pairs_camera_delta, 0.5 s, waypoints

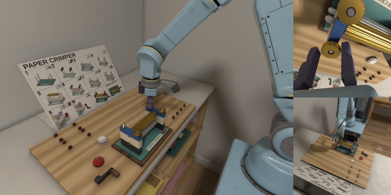R 12 29 609, -3 85 52, 2 52 -85, 37. Camera 1277, 2 -85 -52

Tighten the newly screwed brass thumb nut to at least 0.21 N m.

position x=+15 y=-5 z=+8 rotation rx=+1.5 ry=-53.9 rz=-33.1
